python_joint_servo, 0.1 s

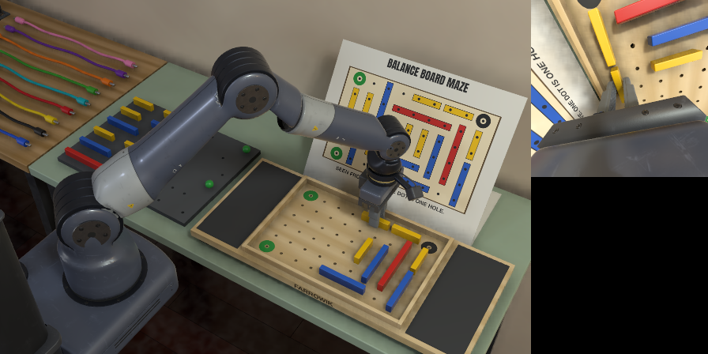R joints 39 60 60 0 61 51, 506 -365 57, -1 0 -100, -100 0 1, 16. Torso joints 525. Base. Camera -458 -754 1130, 60 42 -68, 56 -83 -2
arm.servo_j([0.685, 1.039, 1.040, -0.002, 1.071, 0.885])
arm.gripper.move(0.016)
torso.move(0.525)
base.move(0.000, 0.000, 0.000)

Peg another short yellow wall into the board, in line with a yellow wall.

arm.servo_j([0.685, 1.041, 1.038, -0.002, 1.070, 0.886])
arm.gripper.move(0.026)
